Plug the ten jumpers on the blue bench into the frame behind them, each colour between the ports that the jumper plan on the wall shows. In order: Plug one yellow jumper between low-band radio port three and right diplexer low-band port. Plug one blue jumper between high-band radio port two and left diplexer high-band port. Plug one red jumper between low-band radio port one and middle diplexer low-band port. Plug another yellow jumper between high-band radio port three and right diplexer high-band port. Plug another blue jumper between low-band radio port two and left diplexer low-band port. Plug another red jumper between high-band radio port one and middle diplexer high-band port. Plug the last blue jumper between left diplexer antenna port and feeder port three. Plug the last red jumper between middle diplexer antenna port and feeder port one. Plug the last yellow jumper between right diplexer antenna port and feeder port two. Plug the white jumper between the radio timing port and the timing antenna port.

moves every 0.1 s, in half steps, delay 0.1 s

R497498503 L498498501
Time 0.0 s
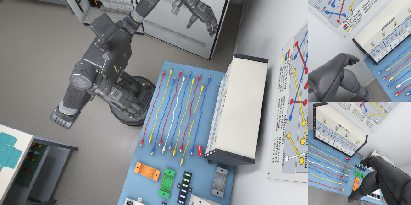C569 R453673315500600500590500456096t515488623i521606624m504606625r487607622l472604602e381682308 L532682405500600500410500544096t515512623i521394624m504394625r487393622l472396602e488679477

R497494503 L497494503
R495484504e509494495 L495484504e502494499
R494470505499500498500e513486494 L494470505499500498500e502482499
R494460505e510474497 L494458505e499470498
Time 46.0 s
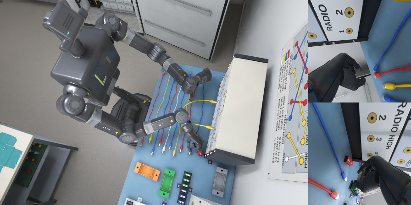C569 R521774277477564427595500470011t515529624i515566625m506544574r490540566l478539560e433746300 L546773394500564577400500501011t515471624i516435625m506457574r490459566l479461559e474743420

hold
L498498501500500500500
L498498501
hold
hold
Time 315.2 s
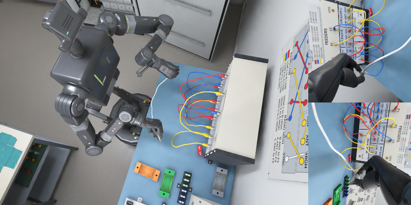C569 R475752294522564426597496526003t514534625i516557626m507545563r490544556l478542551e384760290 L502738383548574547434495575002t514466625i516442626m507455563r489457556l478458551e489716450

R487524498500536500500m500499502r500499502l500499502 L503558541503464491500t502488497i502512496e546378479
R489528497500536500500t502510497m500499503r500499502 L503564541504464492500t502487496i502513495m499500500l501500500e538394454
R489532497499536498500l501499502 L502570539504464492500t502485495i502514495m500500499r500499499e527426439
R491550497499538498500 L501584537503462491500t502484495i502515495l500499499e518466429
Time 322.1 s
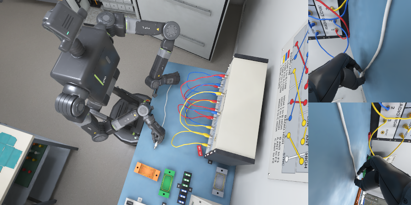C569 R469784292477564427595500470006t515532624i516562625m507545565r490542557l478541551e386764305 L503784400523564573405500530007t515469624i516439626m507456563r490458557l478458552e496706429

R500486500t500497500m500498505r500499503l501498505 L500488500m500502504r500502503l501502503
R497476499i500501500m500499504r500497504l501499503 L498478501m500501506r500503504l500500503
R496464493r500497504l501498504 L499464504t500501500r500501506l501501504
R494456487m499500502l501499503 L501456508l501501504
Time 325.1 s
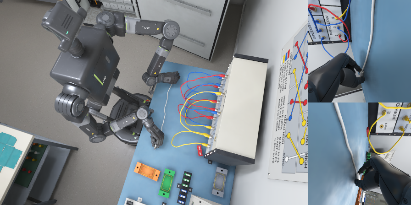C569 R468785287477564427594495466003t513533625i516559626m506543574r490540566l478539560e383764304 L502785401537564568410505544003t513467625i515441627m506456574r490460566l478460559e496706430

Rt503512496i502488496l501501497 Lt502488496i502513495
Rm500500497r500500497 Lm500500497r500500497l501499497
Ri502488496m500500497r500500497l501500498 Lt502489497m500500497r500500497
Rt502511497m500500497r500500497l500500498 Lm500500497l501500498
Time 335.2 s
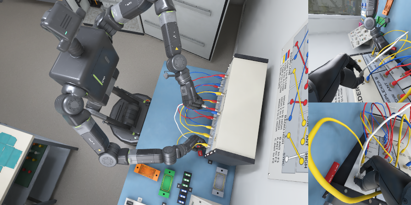C569 R536767282586545475528500596001t517535624i516558626m507545563r490543556l478542551e414741271 L528707321573564477530500595002t512466624i516441625m507456564r490458557l478459552e488641423

R501496502t500501500i500501500
R499496503499502498500t500500499i500501500
R499494503t500499500i500502500
R489488506501500504500t500499500i500502500
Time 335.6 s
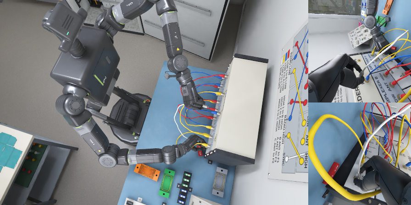C569 R536767282586544474529500596004t517533624i516560626m507545563r490543556l478542551e412742270 L529707321573564477530500595002t513466624i516442626m507456564r490458557l478459552e488641424

R478476509502500508500t500496500i500505500m500500501r500500501l500500501
R459462515504500511500t499495500i500506499m500500504r500499502l501498503
R445448519505500515500t498496500i499504499m500499504r500498506l500499503
R432436524505500515500m499499507r500499504l500498505
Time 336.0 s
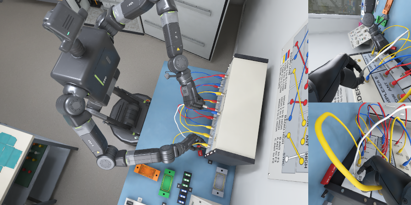C569 R532763283584549475529500596010t517529624i516564626m507544565r490542557l478541552e409740267 L529707321573564477530500595002t513466624i516442626m507456564r490458557l478459552e488641424

R424426524505500515500
R421426527505500515500m500500505r500500502l500500503
R422426525505502515500i500499500m500500502l501500502 L498498501
R427432508504506513500m500500502r500500502 L493498485
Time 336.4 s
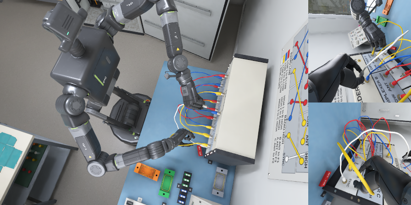C569 R517749288578558476529500596012t516528624i515567625m506543572r490541562l478539557e401735259 L529707321573564477530500595002t513466624i516442626m507456564r490458557l478459552e488641424

R433438486503510510500m500500502r500500502l501500501 L487498466
R443452453502516506500r500500502l500500501 L478498438e504516446
R454462427501522502500e448468475 L470498413e511536434
R459466410501526502500r500499501 L466500400e512550425
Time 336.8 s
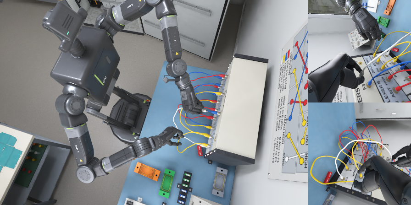C569 R502737285572564472536500593012t516528624i515566625m506543574r490541565l479539559e392728252 L527707314573564477530500595002t513466624i516442626m507456564r490458557l478459552e488642417

R461466410500528500500r500499501 L471502402e501544418
R465468421500526500500 L492512421t502491498i501509497e493536425
R470474438500520500500 L515524441497502499500t503489497i502511496e496542440
R483484466500512500500 L532532467t502488496i502512495m500499499e508554464
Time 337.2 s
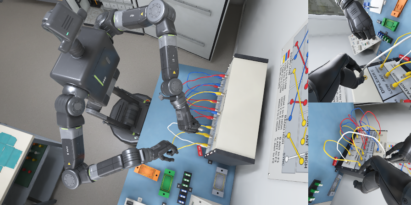C569 R494731265565564459553500585012t515528624i515566625m506543574r490540566l478539559e380720247 L522709293573565478530499595002t513466624i516442626m507456564r490458557l478459552e488651401

R494490487 L539534484t502486495i502514495r500499499e514560479
R500496500 L534528494t502488496i502512496l500499499e513552488
L522516497t502493498i501507498e508536491
L508504499
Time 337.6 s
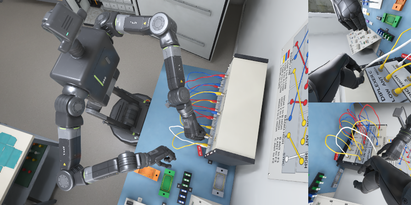C569 R492729260562565456558500582012t515528624i515566625m506543574r490540566l478539559e377717246 L529716287573565477530500595002t513465624i516442625m507455563r490457556l478458551e490662396

R496498501 Lm500501501r500501501l501501501
L497496503
hold
hold
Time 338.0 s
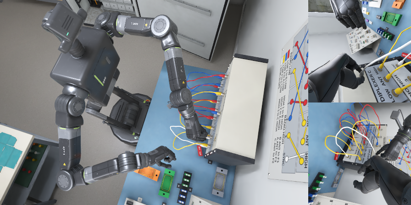C569 R492729260562565456558500582012t515528624i515566625m506543574r490540566l478539559e377717246 L530717287573564477531500595002t513466624i516442625m507456564r490458557l478459552e491664396

L505498503500494500500
L511498501500488500500e498514488
L512498498500488500500e500522487
L512498498e501522489
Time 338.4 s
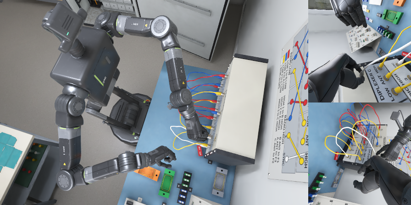C569 R492729260562565456558500582012t515528624i515566625m506543574r490540566l478539559e377717246 L532717287574564481525500597002t513466624i516442625m507456564r490458557l478459552e491666394

L510496499499496498500e500518494
L509500501498498494500e503522497
L506498505495498483500e509530508
L504502507492496473500t500492498i501508498e512544511
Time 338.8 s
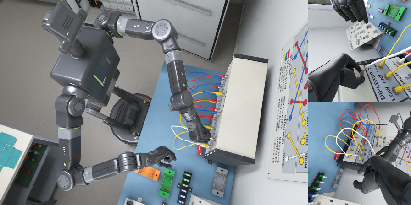C569 R492729260562565456558500582012t515528624i515566625m506543574r490540566l478539559e377717246 L534717286576562482523500597002t514466624i516442625m507456564r490458557l478459552e492671394

L504502507488496470500t501490497i502510497e513558508
L506500506489496472500t501488496i502511496m500499499r500499499e509552510
L506496505494496481500t501487496i502512496l500499499e503532503
Lt502485495i502513495
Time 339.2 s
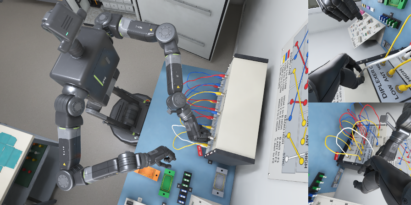C569 R492729260562565456558500582012t515528624i515566625m506543574r490540566l478539559e377717246 L534717286587546480521502598002t514466624i517443625m507455563r490457557l478459552e494680397

Lt502483495i502515495
hold
hold
hold
